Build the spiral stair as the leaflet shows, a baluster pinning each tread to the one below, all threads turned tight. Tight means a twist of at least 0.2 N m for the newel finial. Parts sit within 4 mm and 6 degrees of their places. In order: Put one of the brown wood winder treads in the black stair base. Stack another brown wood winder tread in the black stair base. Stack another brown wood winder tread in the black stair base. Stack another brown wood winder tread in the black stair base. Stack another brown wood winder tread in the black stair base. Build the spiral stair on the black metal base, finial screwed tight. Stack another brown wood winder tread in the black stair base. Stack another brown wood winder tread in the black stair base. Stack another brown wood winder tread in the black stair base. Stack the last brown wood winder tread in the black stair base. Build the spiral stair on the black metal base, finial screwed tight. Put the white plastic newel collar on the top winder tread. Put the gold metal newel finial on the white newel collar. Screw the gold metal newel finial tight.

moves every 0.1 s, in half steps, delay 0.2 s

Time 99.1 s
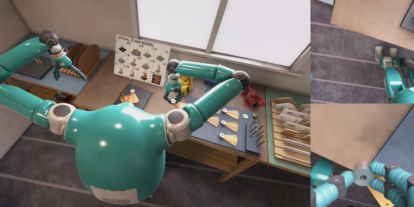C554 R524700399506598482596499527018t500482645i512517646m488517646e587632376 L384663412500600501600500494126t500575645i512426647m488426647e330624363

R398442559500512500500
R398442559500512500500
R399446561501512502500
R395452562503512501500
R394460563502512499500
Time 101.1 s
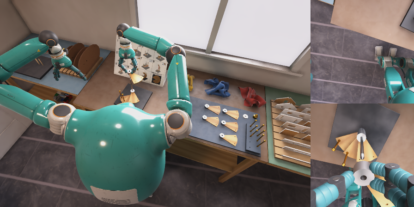C554 R458679438502598481600498500018t500482645i512517646m488517646e521625410 L384663412500600501600500494126t500575645i512426647m488426647e330624363

R500534500
R500518500
hold
hold
hold
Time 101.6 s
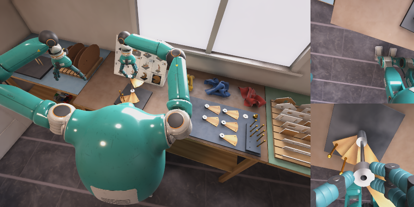C554 R458688437501598481600499500018t500482645i512517646m488517646e522630411 L384663412500600501600500494126t500575645i512426647m488426647e330624363

R501522502493500498500t500513494i500489496m500489496
R501546502487500499500t500512495i500490497m500490497
R501570502487500501500i500491497
R501580504492500501500
R501586504496500500500
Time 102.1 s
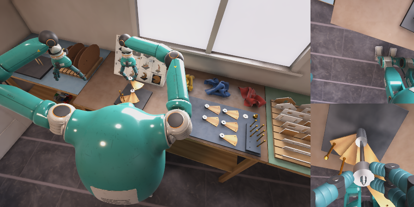C554 R458694437502597475600498500018t500482645i512517646m488517646e520634412 L384663412500600501600500494126t500575645i512426647m488426647e330624363

R501582504e493540503
R501570504e496530501
R501552504
R501528504
Rt500511496i500492498m500491497
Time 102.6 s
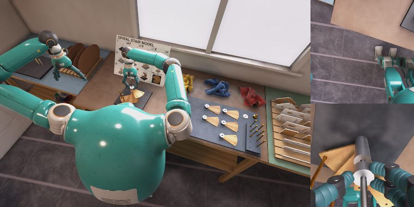C554 R458715437502596472600498501019t500482645i512517646m488517647e519646413 L384663412500600501600500494126t500575645i512426647m488426647e330624363

hold
hold
R502502499500498500500
hold
R500502500
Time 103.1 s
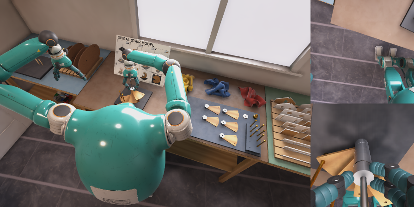C554 R458717437502596472600498501019t500481645i512517646m488517647e518648413 L384663412500600501600500494126t500575645i512426647m488426647e330624363

Rt500510496i500493498
Rm500492497
hold
Rt500508498i500495499m500494498
Rt500503499i500498499m500498499
R502502499t500499500i500501500m500501500
Rt500498500i500502500m500502500
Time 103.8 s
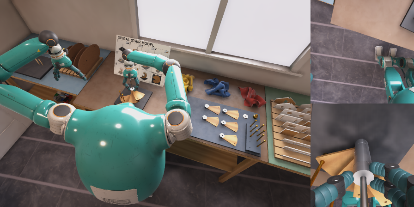C554 R458718437502596472600498502019t500481645i512517646m488517647e518648413 L384663412500600501600500494126t500575645i512426647m488426647e330624363

Rt500497500i500503500m500503500
Rt500496500i500504500m500504500
Rt500493500i500507500m500508500
Rt500495500i500506500
Ri500505500
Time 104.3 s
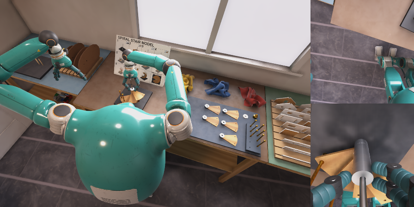C554 R458718437502596472600498502026t500477645i512520646m488521647e519648413 L384663412500600501600500494126t500575645i512426647m488426647e330624363

hold
R498490501
R498476501
R499462503
R501450504
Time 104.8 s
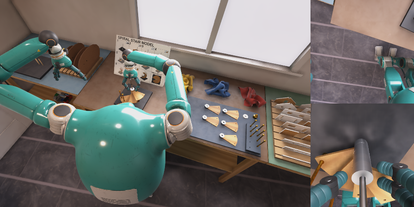C554 R458717437502596472600498502038t500472645i512527647m488527647e519648413 L384663412500600501600500494126t500575645i512426647m488426647e330624363

R501430502
R500408500
R499394498
R501390497500498500500e496438491
R511408496500494500500e505446490
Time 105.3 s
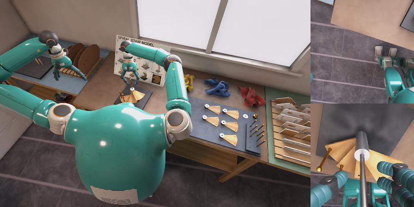C554 R458701438502596472600498502038t500472645i512527647m488527647e519640412 L384663412500600501600500494126t500575645i512426647m488426647e330624363

R526436490500490500500e521462492
R554470479500482500500
R580492469502472499500
R599516462502464499500
R606532459503460501500
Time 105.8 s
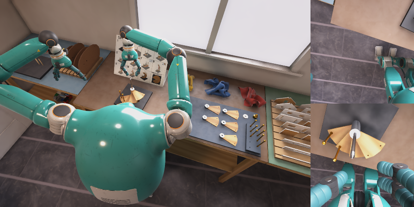C554 R464680435504596473600498510038t500472645i512527647m488527647e525628410 L384663412500600501600500494126t500575645i512426647m488426647e330624363

R608540458501458502500
R610544457500458500500e600514465
R609546460502458499500e597512458
R609546460502460499500e594514450
R608546458500460500500
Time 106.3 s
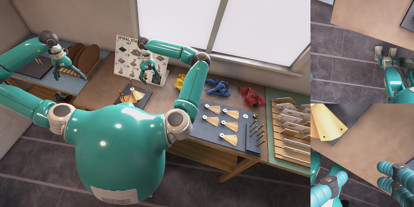C554 R493688424512597479589499545038t500472645i512527647m488527647e553631404 L384663412500600501600500494126t500575645i512426647m488426647e330624363

R608544458500458500500
R608546458501458502500
R610546457501460502500
R608544458500460500500
R610546457500458500500
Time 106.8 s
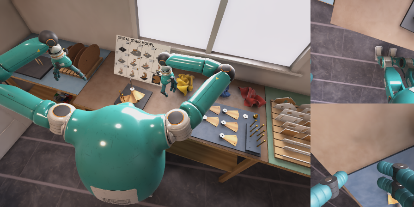C554 R522701413518597486565499576038t500472645i512527647m488527647e578635387 L384663412500600501600500494126t500575645i512426647m488426647e330624363

R610546457501458502500
R610544457501458502500
R608544458500460500500
R606544459500460500500
R591536464500466500500
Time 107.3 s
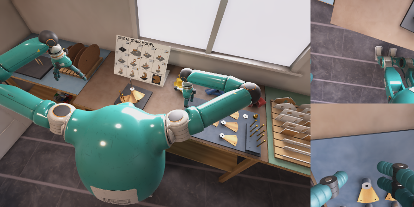C554 R552713401519598494532500595038t500472645i512527647m488527647e596635359 L384663412500600501600500494126t500575645i512426647m488426647e330624363

R571526472500472500500
R540516487500484500500
R513506495
hold
hold
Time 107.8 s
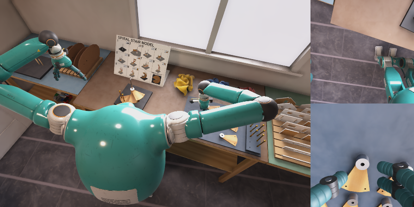C554 R573722393519598500505500600038t500472645i512527647m488527647e599629339 L384663412500600501600500494126t500575645i512426647m488426647e330624363

R517532500t500502500i500497500m500497500
R533562498t500504499i500497499m500496499
R529574497498500501500t500502500i500498500m500497500
R514566499t500505499i500496499m500496499
R503540501t500499500i500501500m500500501
